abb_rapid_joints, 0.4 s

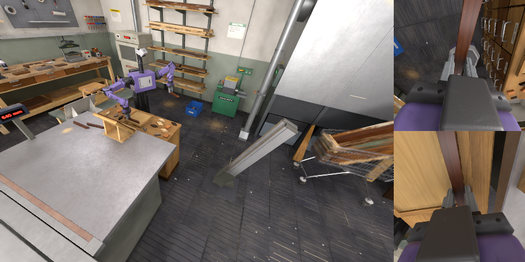R joints 63 77 114 91 50 107 137, 490 -475 73, 0 0 -100, 37 -93 0, 24. L joints 139 32 50 97 -23 -94 74, 502 158 251, 0 0 -100, 0 -100 0, 24. Torso joints 740. Base. Camera 2006 -979 1115, -49 59 -64, 71 69 10
T_ROB_R: MoveAbsJ [63.1,76.8,114.4,91.1,49.8,107.3,137.2], vmax, fine, tool0;
T_ROB_R: g_MoveTo 24.5;
T_ROB_L: MoveAbsJ [138.9,31.8,49.7,96.7,-22.5,-94.3,74.4], vmax, fine, tool0;
T_ROB_L: g_MoveTo 24.5;
Set_torso [739.7];
Set_base [0.0,0.0,0.0];

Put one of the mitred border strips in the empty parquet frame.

T_ROB_R: MoveAbsJ [61.3,76.3,113.8,90.6,50.8,103.9,139.4], vmax, fine, tool0;
T_ROB_R: g_MoveTo 14.9;
T_ROB_L: MoveAbsJ [139.0,31.8,49.7,96.8,-22.6,-94.3,74.4], vmax, fine, tool0;
T_ROB_L: g_MoveTo 14.1;
